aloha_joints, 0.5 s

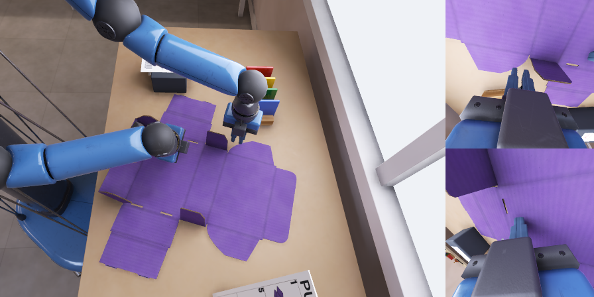R joints -27 10 77 22 -73 30, 461 70 15, 6 44 -90, -11 -89 -44, 0. L joints -11 39 43 0 -82 -87, 633 110 53, 0 0 -100, -99 13 0, 12. Torso joints 773. Base. Camera 586 -327 769, 1 48 -88, 99 13 8
[-0.186, 0.677, 0.750, 0.004, -1.427, -1.514, 0.13, -0.471, 0.176, 1.347, 0.391, -1.272, 0.523, 0.00, 0.773, 0.000, 0.000, 0.000]

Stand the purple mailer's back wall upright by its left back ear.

[-0.227, 0.678, 0.729, 0.005, -1.409, -1.470, 0.13, -0.474, 0.186, 1.301, 0.389, -1.249, 0.517, 0.00, 0.772, 0.000, 0.000, 0.000]
